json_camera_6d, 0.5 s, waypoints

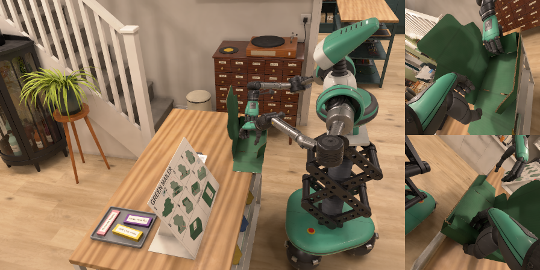R 303 -61 1953, 8 79 60, -19 61 -77, 43, tips 15 17 125, 21 74 125, 4 76 125, -13 71 121, -28 72 109. L 246 23 1693, -4 80 60, 55 52 -66, 48, tips 15 -16 124, 21 -79 125, 4 -79 125, -12 -80 122, -27 -82 109. Base. Camera 1884, -6 -83 -55
{"right": {"position": [0.303, -0.061, 1.953], "rotation": [0.979, 0.054, -0.198, -0.190, 0.608, -0.771], "gripper": 0.043, "thumb": [0.015, 0.017, 0.125], "index": [0.021, 0.074, 0.125], "middle": [0.004, 0.076, 0.125], "ring": [-0.013, 0.071, 0.121], "little": [-0.028, 0.072, 0.109]}, "left": {"position": [0.246, 0.023, 1.693], "rotation": [0.836, -0.300, 0.460, 0.548, 0.520, -0.655], "gripper": 0.048, "thumb": [0.015, -0.016, 0.124], "index": [0.021, -0.079, 0.125], "middle": [0.004, -0.079, 0.125], "ring": [-0.012, -0.080, 0.122], "little": [-0.027, -0.082, 0.109]}, "base": [0.000, 0.000, 0.000]}

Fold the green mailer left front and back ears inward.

{"right": {"position": [0.303, -0.057, 1.956], "rotation": [0.977, 0.046, -0.206, -0.192, 0.604, -0.774], "gripper": 0.028, "thumb": [0.015, 0.025, 0.124], "index": [0.020, 0.073, 0.125], "middle": [0.004, 0.073, 0.125], "ring": [-0.013, 0.071, 0.121], "little": [-0.028, 0.073, 0.109]}, "left": {"position": [0.166, 0.077, 1.667], "rotation": [0.964, -0.128, 0.233, 0.248, 0.746, -0.618], "gripper": 0.050, "thumb": [0.015, -0.015, 0.124], "index": [0.021, -0.080, 0.125], "middle": [0.004, -0.080, 0.125], "ring": [-0.012, -0.081, 0.122], "little": [-0.027, -0.082, 0.110]}, "base": [0.000, 0.000, 0.000]}
